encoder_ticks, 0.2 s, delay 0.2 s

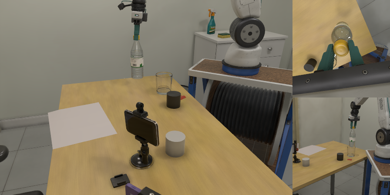R joints 66 11 116 1 48 -4, 443 -496 249, 4 -8 -100, -89 -46 0, 31. Camera 1437 140 470, -78 -46 -42, -50 86 -1
2800,2170,3367,2054,2597,2007,31

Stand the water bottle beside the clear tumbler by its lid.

2858,2095,3493,2058,2551,1964,21
